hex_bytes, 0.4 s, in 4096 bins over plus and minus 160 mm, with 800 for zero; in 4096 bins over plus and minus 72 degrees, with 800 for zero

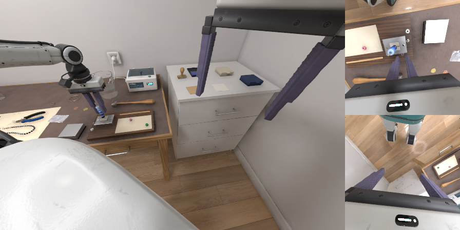R 123 142 195, 0 100 0, -83 0 55, 128. L -360 384 435, 0 100 0, -99 0 -17, 21. Camera 451, 0 69 72, 100 0 0

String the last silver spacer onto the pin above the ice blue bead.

8008008008008008000007FE80182D80080780FD62
